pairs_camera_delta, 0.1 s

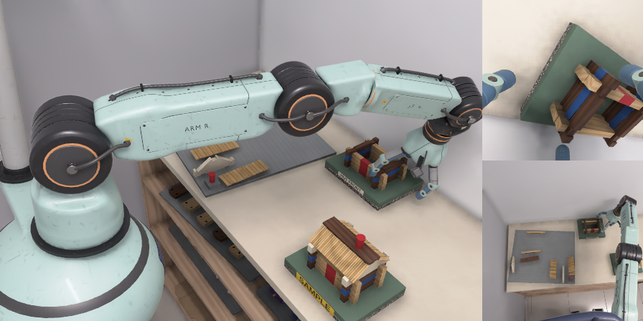R 375 31 1174, -20 57 80, -53 -75 40, 120, tips 0 -61 146, 62 35 146, -62 35 147. Base. Camera 828, 0 -78 -63

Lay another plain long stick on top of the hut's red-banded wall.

position x=-7 y=-31 z=-12 rotation rx=+0.1 ry=-0.3 rz=-1.2 grip=-18 thumb thumb_x=+0 thumb_y=+5 thumb_z=+0 index index_x=-11 index_y=-6 index_z=+0 middle middle_x=+10 middle_y=-6 middle_z=+0
